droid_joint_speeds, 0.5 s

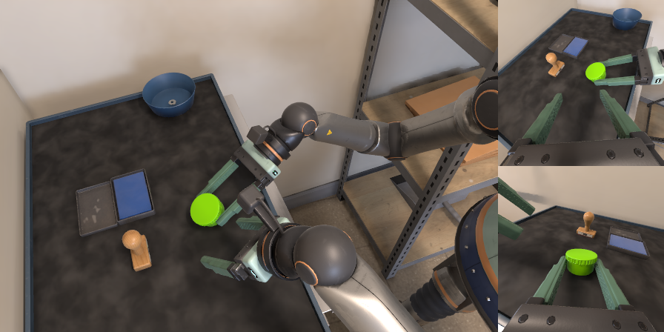R joints 6 33 16 116 -127 62 -16, 531 -340 30, 87 27 -42, 31 -95 1, 54. L joints 78 -12 -63 64 -123 66 11, 532 -228 94, 37 -60 -70, -85 -53 0, 74. Torso joints 348. Camera 568 70 665, -16 -59 -79, -94 33 -5

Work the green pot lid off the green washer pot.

[0.15, -0.10, -0.28, -0.04, 0.02, 0.01, -0.10, 0.47, 0.00, 0.00, 0.00, -0.01, 0.00, 0.00, -0.01, 0.07, 0.000]
